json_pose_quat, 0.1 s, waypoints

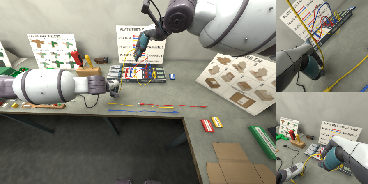R 671 27 1099, -11 44 -89, 99 14 -5, 0, tips 21 46 153, 25 71 155, 9 55 79. L 629 188 814, 4 10 -99, -98 20 -2, 0, tips 21 -44 152, 24 -70 154, 9 -54 80. Base. Camera 222 3 1352, 63 3 -78, 4 -100 0
{"right": {"position": [0.671, 0.027, 1.099], "rotation": [0.192, -0.640, -0.731, -0.136], "gripper": 0.000, "thumb": [0.021, 0.046, 0.153], "index": [0.025, 0.071, 0.155], "middle": [0.009, 0.055, 0.079]}, "left": {"position": [0.629, 0.188, 0.814], "rotation": [0.046, -0.633, 0.772, 0.027], "gripper": 0.000, "thumb": [0.021, -0.044, 0.152], "index": [0.024, -0.070, 0.154], "middle": [0.009, -0.054, 0.080]}, "base": [0.000, 0.000, 0.000]}

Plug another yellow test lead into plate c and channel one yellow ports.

{"right": {"position": [0.721, -0.003, 1.073], "rotation": [0.195, -0.642, -0.730, -0.133], "gripper": 0.001, "thumb": [0.023, 0.061, 0.148], "index": [0.027, 0.056, 0.149]}, "left": {"position": [0.644, 0.179, 0.875], "rotation": [-0.008, -0.647, 0.763, -0.018], "gripper": 0.001, "thumb": [0.023, -0.058, 0.148], "index": [0.027, -0.056, 0.149], "middle": [0.009, -0.056, 0.078]}}
